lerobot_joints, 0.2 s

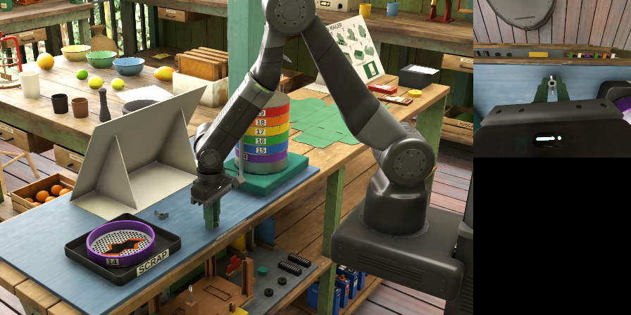R joints -35 46 99 0 35 35, 459 199 34, 0 0 -100, 0 100 0, 16. Torso joints 528. Camera -261 1218 796, 49 -77 -42, -84 -54 0
{"j1.pos": -34.9, "j2.pos": 46.1, "j3.pos": 98.9, "j4.pos": -0.1, "j5.pos": 35.2, "j6.pos": 35.2, "grip.pos": 14, "t1.pos": 527.8}

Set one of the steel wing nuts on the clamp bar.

{"j1.pos": -34.8, "j2.pos": 44.2, "j3.pos": 98.9, "j4.pos": -0.1, "j5.pos": 37.2, "j6.pos": 35.1, "grip.pos": 0, "t1.pos": 527.8}
